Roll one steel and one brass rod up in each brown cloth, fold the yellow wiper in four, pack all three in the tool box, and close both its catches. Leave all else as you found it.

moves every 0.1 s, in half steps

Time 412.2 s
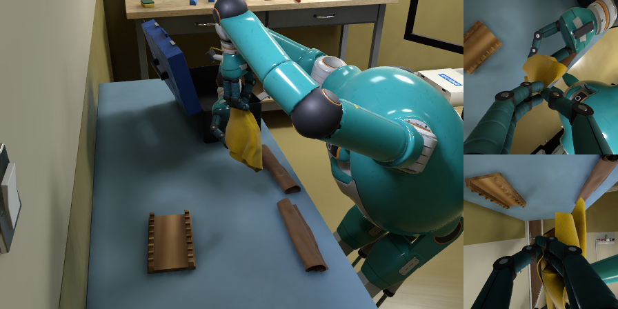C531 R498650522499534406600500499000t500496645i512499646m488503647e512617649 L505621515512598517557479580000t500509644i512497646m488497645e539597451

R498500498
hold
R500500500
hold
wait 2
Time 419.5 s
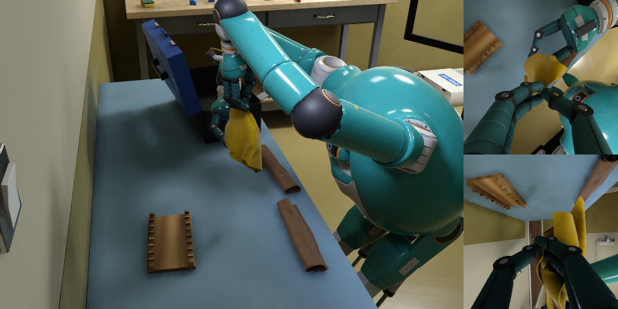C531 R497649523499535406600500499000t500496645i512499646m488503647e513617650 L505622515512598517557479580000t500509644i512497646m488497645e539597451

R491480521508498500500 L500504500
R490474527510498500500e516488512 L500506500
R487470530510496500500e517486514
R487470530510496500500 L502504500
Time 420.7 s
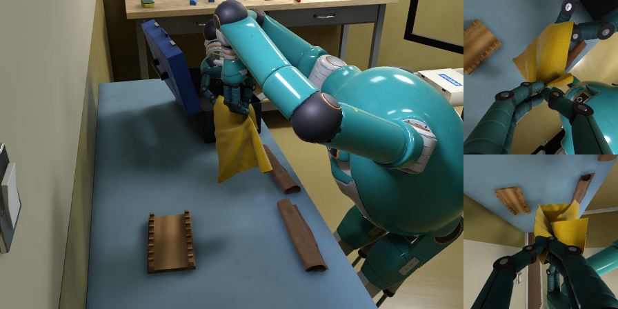C531 R492629538504557418600500505000t500496645i512499646m488503647e518609653 L506625515512598517557479580000t500509644i512497646m488497645e539598450

R496476509508498500500 L500504500
R497484505506498499500
R498490502504500501500e501488494 L500502500
R500494502502500500500
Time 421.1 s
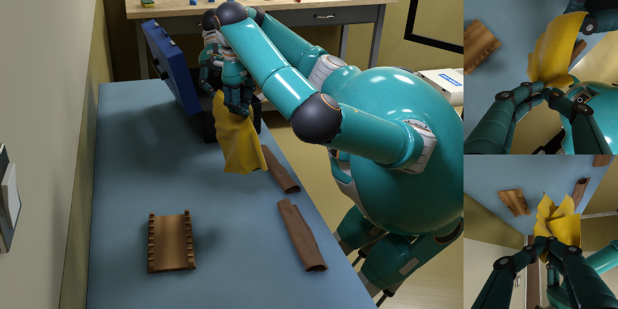C531 R491626539505561421600500506000t500496645i512499646m488503647e518607651 L505625515512598517557479580000t500509644i512497646m488497645e539599450

hold
hold
hold
hold
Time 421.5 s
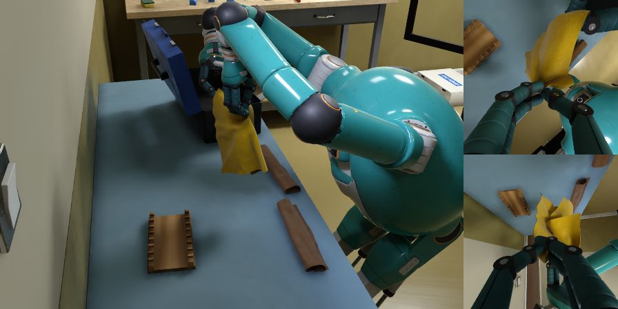C531 R491625539505561421600500507000t500496645i512499646m488503647e518607651 L505625515512598517557479580000t500509644i512497646m488497645e539599450

hold
hold
hold
hold
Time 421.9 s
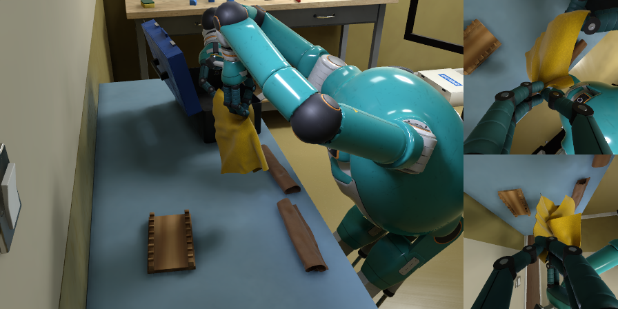C531 R491625539505561421600500507000t500496645i512499646m488503647e518607651 L506625515512598517557479580000t500509644i512497646m488497645e539599450

hold
hold
hold
hold
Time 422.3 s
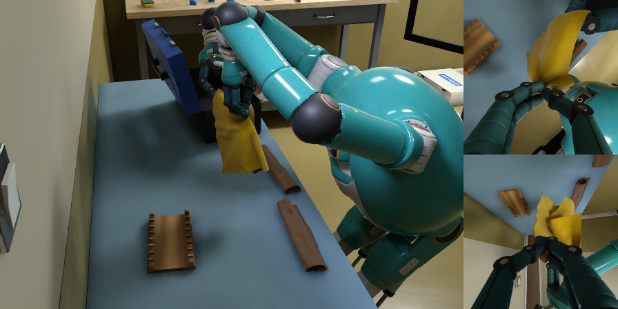C531 R491625539505561421600500507000t500496645i512499646m488503647e518607651 L506625515512598517557479580000t500509644i512497646m488497645e539599450

hold
hold
hold
hold
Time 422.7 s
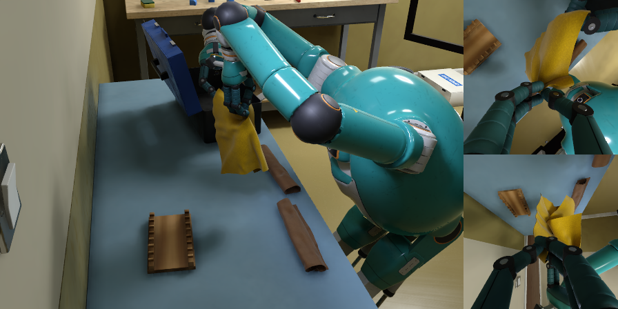C531 R491625539505561421600500507000t500496645i512499646m488503647e518607651 L506625515512598517557479580000t500509644i512497646m488497645e539599450

hold
hold
hold
hold
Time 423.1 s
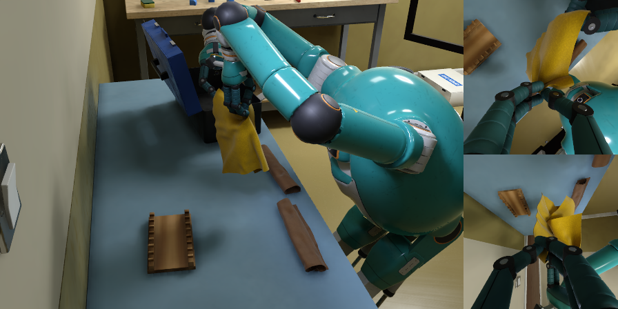C531 R491625539505561421600500507000t500496645i512499646m488503647e518607651 L506625515512598517557479580000t500509644i512497646m488497645e539599450

L500498498i500515492
L500494498t500489494i500507495m500505496
L500492498t500506499i500490499m500489500
L500492498t500518501i500478501m500477502
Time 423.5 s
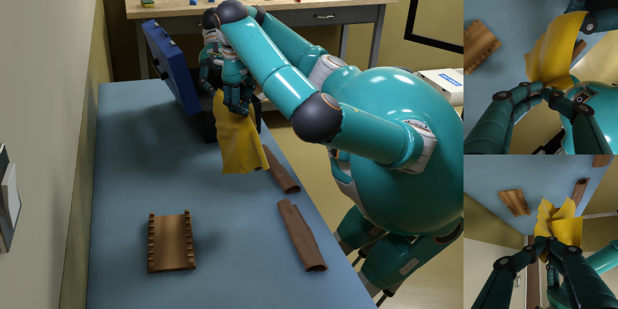C531 R491625539505561421600500507000t500496645i512499646m488503647e518607651 L506624515512598517557479580000t500510643i512493645m488493644e539598450

L500494498t500522502i500475501m500475502
L500494498i500482501m500482501
L500492498t500507501m500492500
L500492498t500502500i500498500
